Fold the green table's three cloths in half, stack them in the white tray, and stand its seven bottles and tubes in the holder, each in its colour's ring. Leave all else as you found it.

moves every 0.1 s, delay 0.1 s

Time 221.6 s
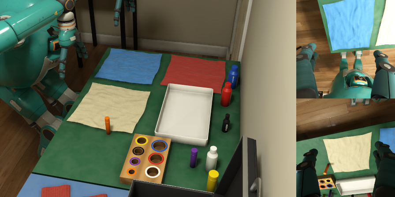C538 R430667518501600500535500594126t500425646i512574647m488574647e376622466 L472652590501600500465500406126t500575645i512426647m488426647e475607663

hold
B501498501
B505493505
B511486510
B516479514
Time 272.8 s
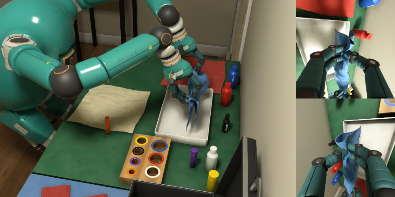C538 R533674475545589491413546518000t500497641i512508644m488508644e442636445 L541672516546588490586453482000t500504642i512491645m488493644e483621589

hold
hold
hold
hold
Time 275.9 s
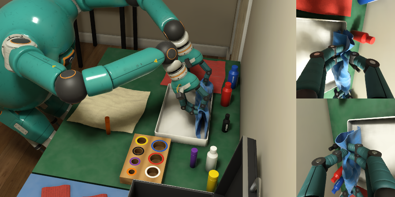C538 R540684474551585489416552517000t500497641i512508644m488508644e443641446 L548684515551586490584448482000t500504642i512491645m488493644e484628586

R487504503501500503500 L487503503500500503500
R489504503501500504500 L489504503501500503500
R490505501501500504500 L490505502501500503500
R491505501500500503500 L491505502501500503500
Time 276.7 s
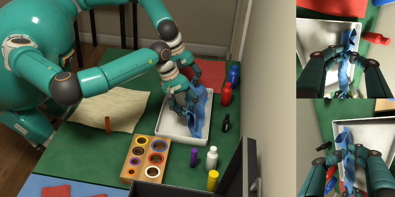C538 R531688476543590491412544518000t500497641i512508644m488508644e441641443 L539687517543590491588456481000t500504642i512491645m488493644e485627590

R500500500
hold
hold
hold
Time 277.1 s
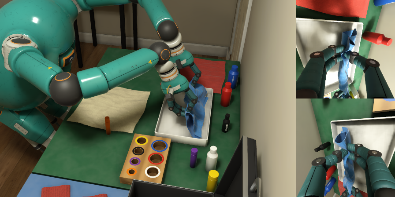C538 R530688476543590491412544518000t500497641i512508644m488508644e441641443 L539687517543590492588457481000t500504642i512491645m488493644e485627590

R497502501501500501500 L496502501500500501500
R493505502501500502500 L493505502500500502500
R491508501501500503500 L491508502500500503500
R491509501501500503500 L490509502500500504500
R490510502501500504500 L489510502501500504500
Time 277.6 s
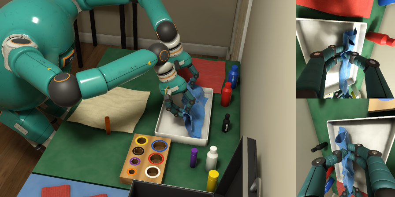C538 R528690477540591492411541519000t500497641i512508644m488508644e440641443 L537689518540591492589459481000t500504642i512491645m488493644e485627591

R490511502501500505500 L489511502501500504500
R490512502501500505500 L490512502501500505500
R491512502501500505500 L491512502501500506500
R492512501501500505500 L492511502501500506500
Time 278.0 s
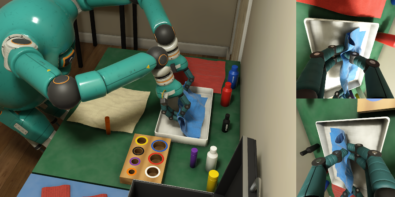C538 R524695478534594493408535519000t500497641i512508644m488508644e439643442 L532694519535594493592465481000t500504642i512491645m488493644e486629591

R493512501501500505500 L493511501501500505500
R494511501501500505500 L494511501501500504500
R496509501501500504500e501499501 L495510501501500504500
R498505501
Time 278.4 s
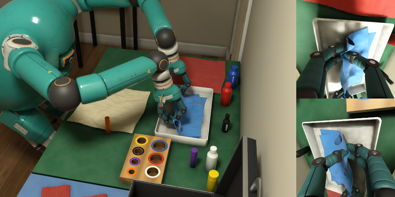C538 R520700478528596494406528520000t500497641i512508644m488508644e440644442 L529699519527596494594472480000t500504642i512491645m488493644e487632591

hold
L500500500
hold
hold
R498499501501500502500 L498499501500500502500
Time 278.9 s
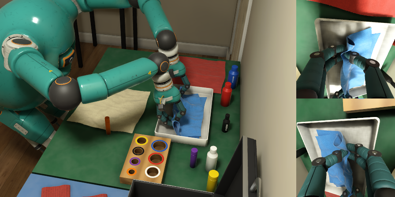C538 R520701478526596495406526520000t500497641i512508644m488508644e440644442 L528700519525597494595474480000t500504642i512491645m488493644e487633591

R495498501501500504500 L496498501501500504500
R495497502501500505500 L496498501501500505500
R496498501501500505500 L495498501501500504500
R497499501
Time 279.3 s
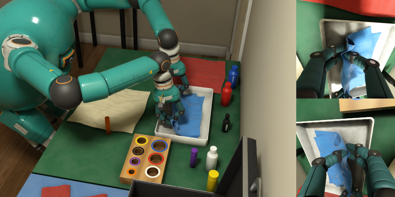C538 R518700479520598496404521520000t500497641i512508644m488508644e441643443 L527700520520598495596479480000t500504642i512491645m488493644e487633590

L499500500500500501500
hold
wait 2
Rt500494504i500512502m500511502
hold
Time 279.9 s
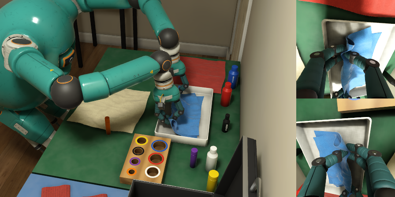C538 R517700479519598497404519520000t500497641i512508644m488508644e441643443 L526700520519598496596481480000t500504642i512491645m488493644e487633590

Rm500511502
Ri500509501m500509501
Ri500505501
hold
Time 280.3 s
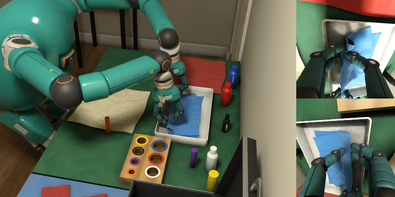C538 R517700479519598497404519520011t500491645i512520646m488519646e441643443 L526700520519598496596481480000t500504642i512491645m488493644e487633590

hold
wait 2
Lt500505503i500489501m500489502
hold
Li500489502m500489502
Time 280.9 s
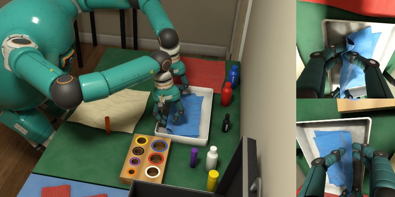C538 R517700479519598497404519520014t500491645i512522647m488522646e441643443 L526700520519598496596481480000t500504642i512491645m488492644e487633590

Li500491502m500490502
Li500491502
L499500500i500487502
L499500500i500487501m500494500
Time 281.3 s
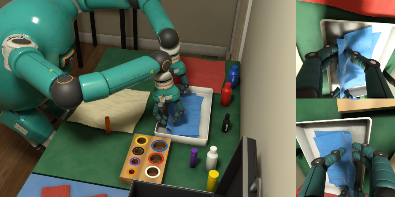C538 R517700479519598497404519520014t500491645i512522647m488522646e441643443 L526699520519598496596481480011t500509645i512480646m488480646e487633590

Li500488501m500495500
Lm500498500
Li500494500m500501500
Li500499500
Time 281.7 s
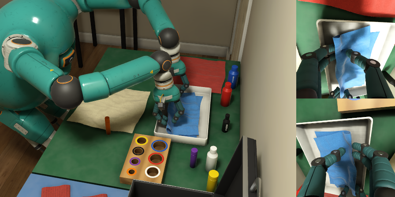C538 R517700479519598497404519520014t500491645i512522647m488522646e441643443 L526699520519598496596481480017t500509645i512473647m488475647e487633590

Li500503499m500502500
R500498500 L499500500i500506499
R500493499 L499495500i500508499e499495499
R500487499499500500500 L499488500501500500500i500507500e497491498
R498483500499500501500 L498482500i500501500e497490500
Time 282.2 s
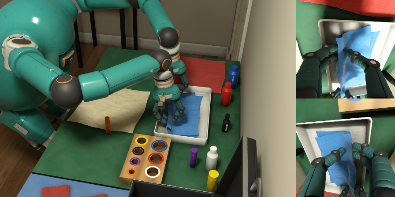C538 R517698479519598496404519520014t500491645i512522647m488522646e441643443 L526698520519598496596481480013t500509645i512479646m488477647e487633590

R497480501 L497480500500500501500i500497501e497488499
R494479501500500502500 L494479502500500502500e498488502
R491479501501500503500 L491478502501500502500
R487483503501500503500 L488482503501500503500
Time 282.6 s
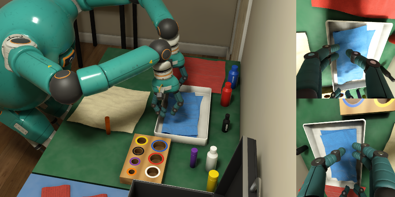C538 R515690479517599496404517520014t500491645i512522647m488522646e441639444 L524689520517599496596483480014t500509645i512478647m488477647e485628590

R485488504501500503500 L486488503501500503500i500499500
R482491504500500503500 L483491504501500503500
R480493504500500503500 L480493505501500503500
R479495505501500503500 L479494505500500503500
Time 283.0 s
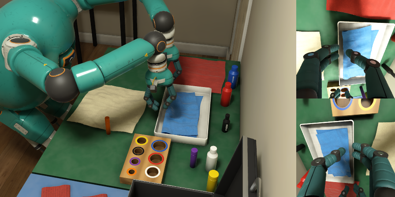C538 R508685480513599497403513520014t500491645i512522647m488522646e439637442 L517684522513599498597487480014t500509645i512478647m488477647e485624592

R479496504501500503500 L479495505500500502500
R479498504 L479497504501500502500
R481500504500500502500 L482499504501500502500
R489500502 L489500502
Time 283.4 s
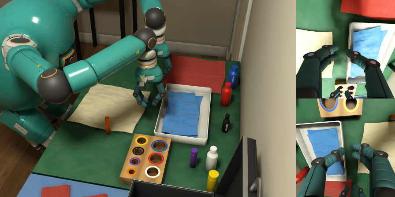C538 R499683482510599497403510520014t500491645i512522647m488522646e434635440 L508683524510600498597490480014t500509645i512477647m488477647e485621596

R497500501 L496500501500500501500
hold
hold
R500500500 L511500499500500498500
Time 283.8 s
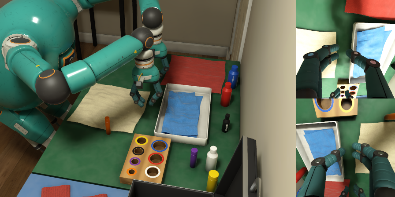C538 R498683483509600498403509520014t500491645i512522647m488522646e433635439 L506683524509600498598491480014t500509645i512477647m488477647e485620597

L522501498499500496500
L528502498499500495500
L530503498499500495500
L530504497498500494500
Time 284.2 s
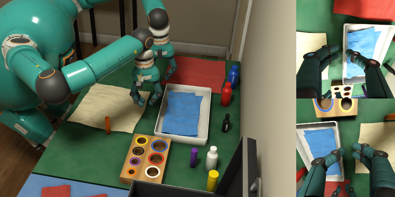C538 R498683483509600498402509520014t500491645i512522647m488522646e433635439 L515683523514599498597486480014t500509645i512477647m488477647e485622596

L531506498498500493500
L530507498498500492500
L528508498498500492500
L525509498498500492500
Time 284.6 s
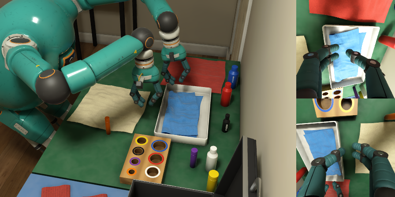C538 R498683483509600498402509520014t500491645i512522647m488522646e433635439 L528685523524597495595476480014t500509645i512477647m488477647e486625594

L522510498498500492500
L518511498498500492500
L515512498498500493500
L511513498498500494500
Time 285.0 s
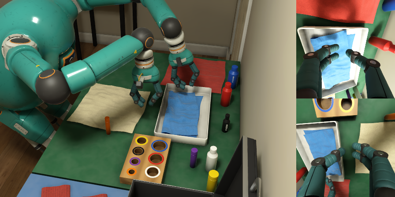C538 R498683483509600498402509520014t500491645i512522647m488522646e433635439 L538690522535594493591465481014t500509645i512477647m488477647e487628593

L508514499499500496500
L506518499
L505521499500500499500
L503522499
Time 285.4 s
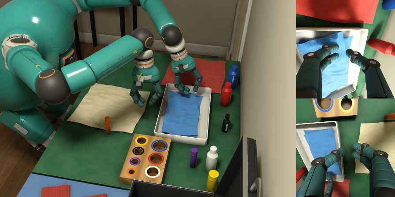C538 R498683483509600498402509520014t500491645i512522647m488522646e433635439 L541697521539592492590460481014t500509645i512477647m488477647e487631593

L501519499
L500512500
hold
hold
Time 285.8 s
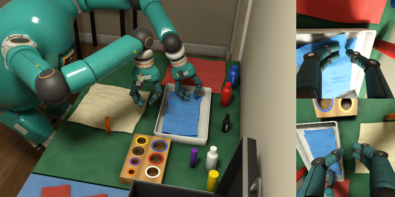C538 R497683483509600498402509520014t500491645i512522647m488522646e433635439 L541702521540591492589460481013t500509645i512479646m488479646e488635592

L501502500
L501500500
L501499500
hold
L502500499
L504500498
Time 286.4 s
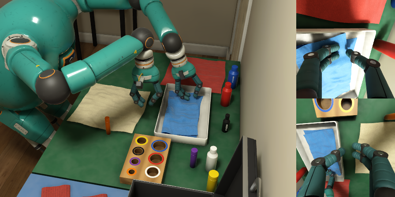C538 R498683483509600498402509520014t500491645i512522647m488522646e433635439 L542702521539592492590460481013t500509645i512479646m488478646e488635592

L505501497
L504501497
L504501497
L504501497
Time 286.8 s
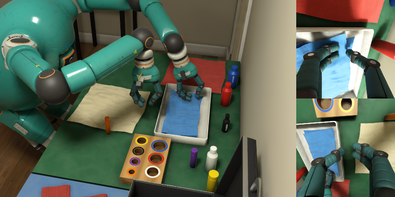C538 R498683483509600498402509520014t500491645i512522647m488522646e433635439 L543702520539592492590460481014t500509645i512478646m488477647e487636590

hold
hold
hold
L502501499
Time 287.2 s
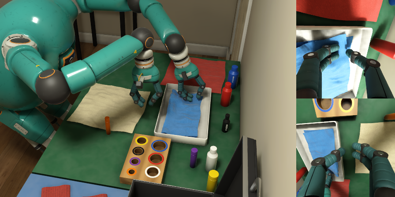C538 R498683483509600498402509520014t500491645i512522647m488522646e433635439 L544702519539592492590460481014t500509645i512478646m488477647e487637589

L504501498
L505501497
L505501497
L504501497
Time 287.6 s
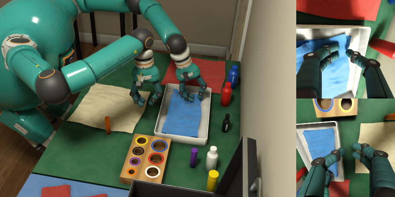C538 R498683483509600498402509520014t500491645i512522647m488522646e433635439 L546702519539592492589460481014t500509645i512478646m488477647e486638587

L504501497
hold
L501500499
L501496500
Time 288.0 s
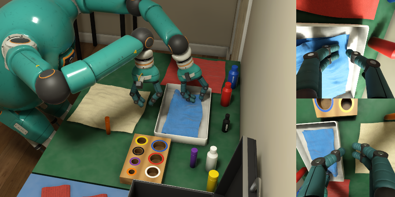C538 R498683483509600498402509520014t500491645i512522647m488522646e433635439 L547702518539592492590460481014t500509645i512478646m488478647e486639585

L501491500
L499483500
L497480501
L498486501
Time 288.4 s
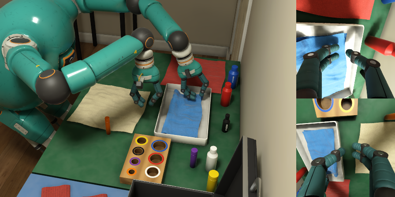C538 R498683483509600498402509520014t500491645i512522647m488522646e433635439 L547697518540591492589460481014t500509645i512478647m488477647e486637586

L500495500
hold
hold
R497500501 L491493501500500502500
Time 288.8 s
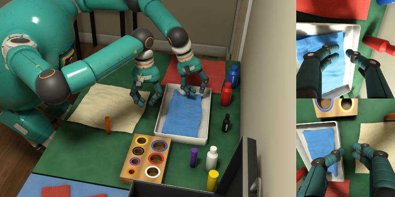C538 R498683483509600498402509520014t500491645i512522647m488522646e433635439 L546694518540591492589460481014t500509645i512478647m488477647e485635586

R493500501501500501500 L483487503500500503500
R491500502 L478482504501500504500e499480509
R490500502 L476483504501500505500
R488501502500500501500 L473485504501500505500
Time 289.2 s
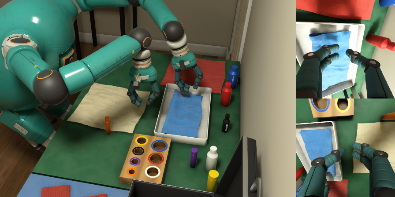C538 R495683483508600498402508520014t500491645i512522647m488522646e432635438 L539689519535593492591464481014t500509645i512478647m488477647e486630589

R487501502 L471488505501500506500
R486501503501500501500 L469492505502500506500
R485501503501501501500e491495496 L466497506502500507500
R483502503500501502500 L464500507502501507500
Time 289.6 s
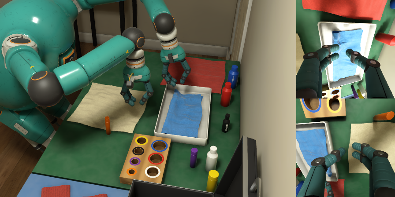C538 R489684484507600499402507521014t500491645i512522647m488522646e429635436 L526685521528596494594472480014t500509645i512478647m488477647e485624593

R481502504 L462500507502501507500
R480504504500501502500 L461501508502501506500
R479505504501501502500 L460501508502501507500
R478506504501501502500 L460502508502501507500
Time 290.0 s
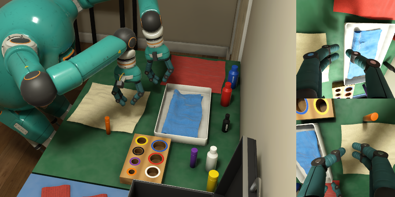C538 R481685486504600499403504522014t500491645i512522647m488522646e425634434 L509685524519598496596481478014t500509645i512478647m488477647e486620598

R478506504 L460503507502501507500
R478507504500501501500 L461503508501501507500
R478508504500501502500 L462503508501501507500
R478508505 L464505507502501506500e498495502
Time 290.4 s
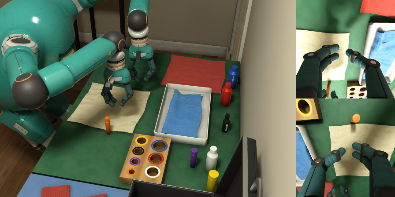C538 R471688488503600499403503523014t500491645i512522647m488522646e420634432 L492687527509600497597491477014t500509645i512478647m488477647e486619601

R478509504501501501500 L465507506502501504500
R478510504501501501500 L467509506501501503500
R479512504 L469511506
R481513504500501501500 L472513506500500502500
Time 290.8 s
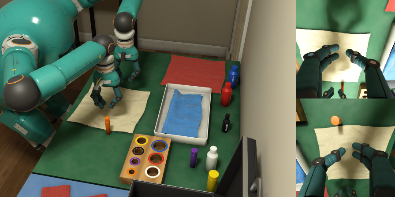C538 R462692489501600500403501524014t500491645i512522647m488522646e415634430 L477690530503600499597497475014t500509645i512478647m488477647e485617602

R481513503 L474514505501501502500
R482512503e491497498 L476514504501501503500
R485510503500500501500 L479512503
R491506502 L488507502
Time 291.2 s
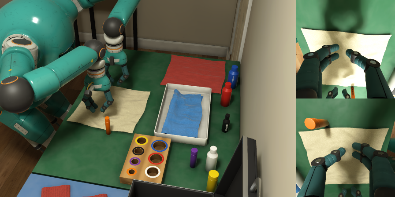C538 R454697491500600500403500525014t500491645i512522647m488522646e411634429 L466696531500600500597500475014t500509645i512478647m488477647e485618600

L496503501
hold
hold
hold
hold
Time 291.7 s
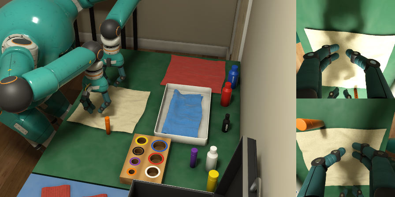C538 R452698491500600500403500525014t500491645i512522647m488522646e411634429 L464697532500600500597500475014t500509645i512478647m488477647e485619599

Rt500490500i500492501m500492501
Rt500488501
Rt500487501i500491500m500492500
Rt500486501i500493499m500493499
Rt500486500
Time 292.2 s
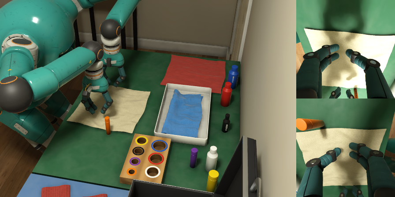C538 R452698491500600500403500525019t500479646i512515647m488515647e411634429 L464697532500600500597500475014t500509645i512478647m488477647e485619599

Rt500486500
Rt500485499
Rt500488499
hold
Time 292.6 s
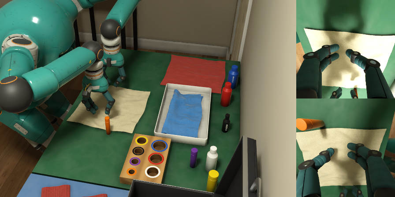C538 R452698491500600500403500525032t500462646i512512647m488512646e411634429 L464697532500600500597500475014t500509645i512478647m488477647e485619599

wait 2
Rt500499500
Lt500511500i500509500m500509500
Lt500512500i500508500m500508500
Lt500513501i500509500m500509500
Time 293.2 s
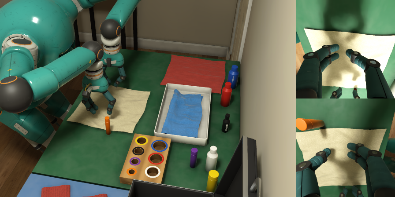C538 R452698491500600500403500525038t500457646i512512647m488512646e411634429 L464697532500600500597500475015t500510645i512478647m488478647e485619599

Lt500515501i500506500m500506500
Lt500516501m500504500
Lt500515500
Lt500515499
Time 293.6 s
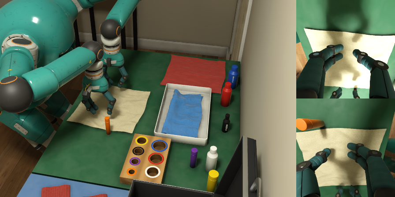C538 R452698491500600500403500525038t500456646i512512647m488512646e411634429 L464697532500600500597500475023t500528646i512487647m488487647e485619599

Lt500511499
hold
hold
hold
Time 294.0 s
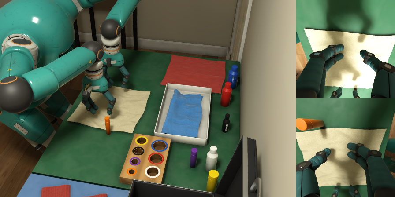C538 R452698491500600500403500525038t500456646i512512647m488512646e411634429 L464697532500600500597500475037t500543645i512488647m488488647e485619599

hold
R500503499 L501501500
R499505498 L502503500
R499507497 L503505499
R499507498 L502506499
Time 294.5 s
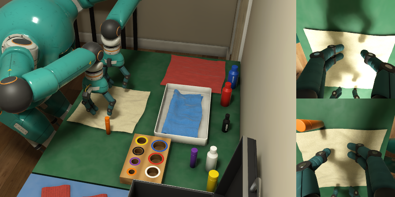C538 R452699491500600500403500525038t500456646i512512647m488511646e410634428 L464698532500600500597500475038t500544645i512488647m488488647e486619599

R499508498 L502507499
R499508498 L502507500
R500509498 L501508500
R500509499 L501508500
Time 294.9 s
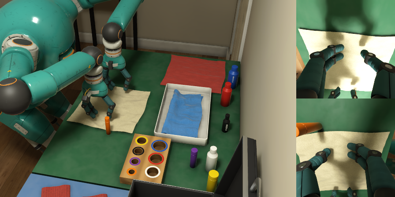C538 R452702490500600500403500525038t500456646i512512647m488511646e409635428 L465701532500600500597500475038t500544645i512488647m488488647e486621599

R500508500 L500508500
R500507500 L500507500
R500507500500501500500 L500507500500500501500
R500506500 L500506500
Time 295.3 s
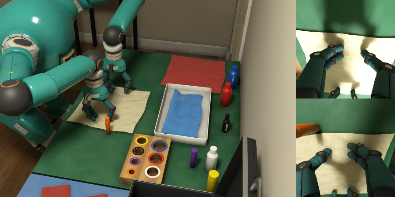C538 R452706489500600500403500525038t500456646i512512647m488511646e410637428 L465704532500600500597500475038t500544645i512488647m488488647e487623598

R500504500
hold
hold
L500501499
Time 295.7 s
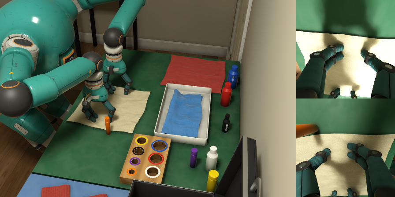C538 R451707490500600500403500526038t500456645i512511646m488511646e410637428 L465705532499600500597501475038t500544645i512488647m488488647e487624598

L500502499
hold
L501501500
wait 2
Lt500484500
hold
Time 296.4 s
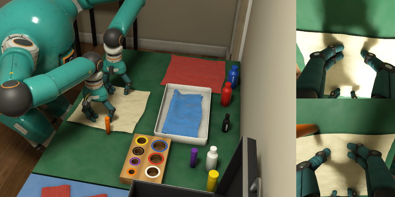C538 R451707490500600500403500526038t500456645i512511646m488511646e410637428 L465706531499600500597501475038t500544645i512488647m488488647e487624598

Lt500484500
Lt500489500
hold
hold
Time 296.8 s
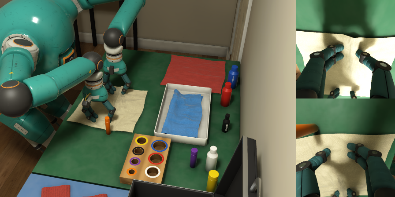C538 R451707490500600500403500526038t500456645i512511646m488511646e410637428 L466706531500600500597500475025t500530646i512488647m488488647e487624598

Lt500496499
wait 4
Rt500517500
hold
Rt500517500
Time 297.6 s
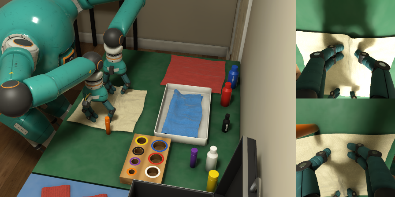C538 R452707489500600500403500526035t500460646i512512646m488512646e410637428 L466706531500600500597500475022t500528646i512489647m488488647e487624598

hold
Rt500514498
Rt500517497
Rt500518496
